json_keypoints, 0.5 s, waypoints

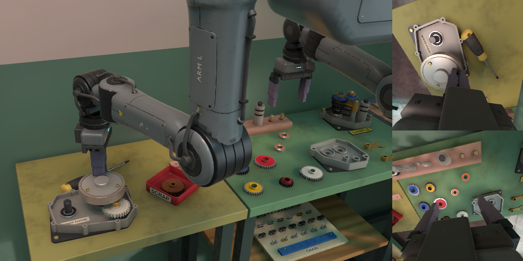R 428 -221 156, 0 0 -100, 0 -100 0, 94. L 357 345 90, 0 0 -100, 91 -42 0, 7. Base. Camera -480 511 682, 78 -38 -50, -41 -91 5
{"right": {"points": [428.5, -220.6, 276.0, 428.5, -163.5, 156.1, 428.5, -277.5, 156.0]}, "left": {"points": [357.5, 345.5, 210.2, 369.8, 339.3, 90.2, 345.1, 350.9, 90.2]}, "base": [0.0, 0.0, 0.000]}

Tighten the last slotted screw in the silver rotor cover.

{"right": {"points": [428.4, -220.7, 276.3, 428.4, -163.6, 156.3, 428.4, -277.6, 156.3]}, "left": {"points": [358.6, 346.0, 210.1, 358.8, 335.4, 90.1, 358.0, 355.8, 90.0]}, "base": [0.0, 0.2, 0.000]}
